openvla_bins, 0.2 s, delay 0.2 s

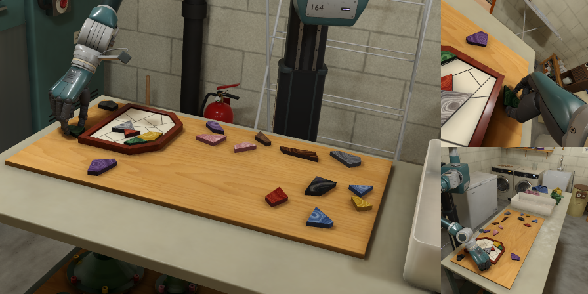R -350 -49 1508, -7 90 43, -48 35 -81, 20, tips 15 23 124, 15 72 125, 6 43 74, -10 40 65, -21 39 59. Base. Camera 656, 7 -90 -43

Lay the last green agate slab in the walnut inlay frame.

128 128 128 128 128 128 5 128 130 128 128 126 128 128 128 125 128 128 126 129 128 126 128 128 128
